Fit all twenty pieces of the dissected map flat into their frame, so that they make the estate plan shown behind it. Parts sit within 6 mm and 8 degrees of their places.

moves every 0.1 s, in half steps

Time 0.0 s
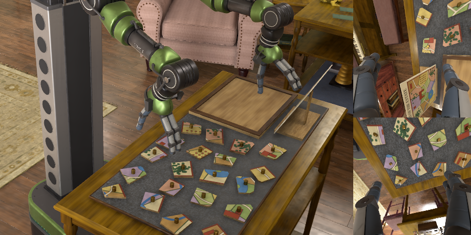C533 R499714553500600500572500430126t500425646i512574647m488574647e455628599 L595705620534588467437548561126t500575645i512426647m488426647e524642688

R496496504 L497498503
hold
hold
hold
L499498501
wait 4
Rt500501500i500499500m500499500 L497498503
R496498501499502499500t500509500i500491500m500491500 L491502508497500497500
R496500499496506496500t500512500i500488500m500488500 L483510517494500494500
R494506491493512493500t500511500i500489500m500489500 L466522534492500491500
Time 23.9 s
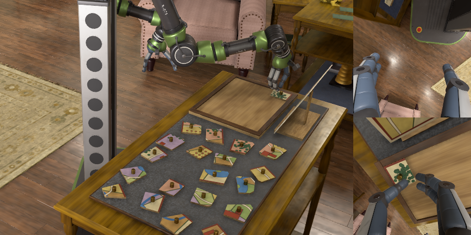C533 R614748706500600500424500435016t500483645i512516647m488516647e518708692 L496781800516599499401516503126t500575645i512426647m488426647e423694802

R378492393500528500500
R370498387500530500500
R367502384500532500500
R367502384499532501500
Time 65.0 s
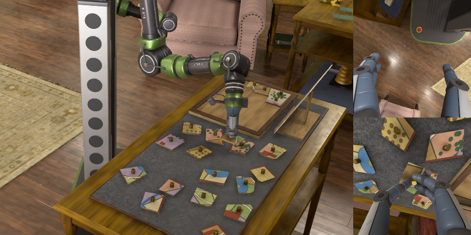C533 R562746614508600494517505598003t500491645i512509647m488511647e493715682 L496781800516599500401516503126t500575645i512426647m488426647e423694802

R532486592493580465500
R532482589495578458500
R529482587498574452500
R527480585502572448500
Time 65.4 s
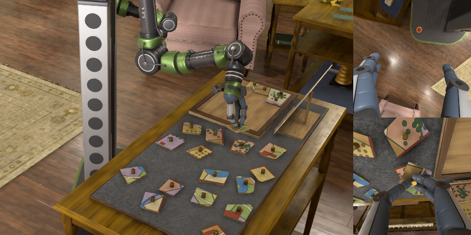C533 R568743628524596484558499582003t500491645i512509647m488511647e490716686 L496781800516599500401516503126t500575645i512426647m488426647e423694802

R526482584508568442500
R525482582513564439500
R526484581520560438500
R527484580528556439500
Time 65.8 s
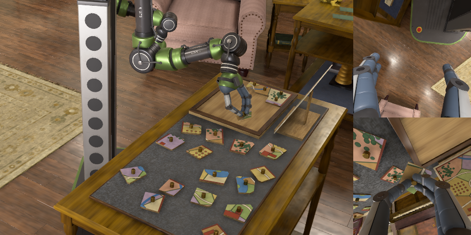C533 R572740641546585476579473556003t500491645i512509647m488511647e483716689 L496781800516599500401516503126t500575645i512426647m488426647e423694802

R527486580537554441500
R529488581543552444500
R527490582551552450500
R529494584558550457500
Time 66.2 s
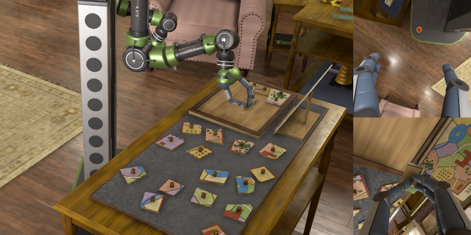C533 R577738654564573476577440522003t500491645i512509647m488511647e476716691 L496781800516599500401516503126t500575645i512426647m488426647e423694802

R532494584567548465500
R533496585571548472500
R533498585574548484500
R534500587575548491500
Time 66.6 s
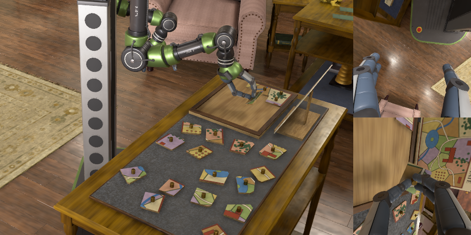C533 R583738668571569484565428478003t500491645i512509647m488511647e476716691 L496781800516599499401516503126t500575645i512426647m488426647e423694802

R534502584575548502500
R536504582572548511500
R537506581568550523500
R536508580562552532500
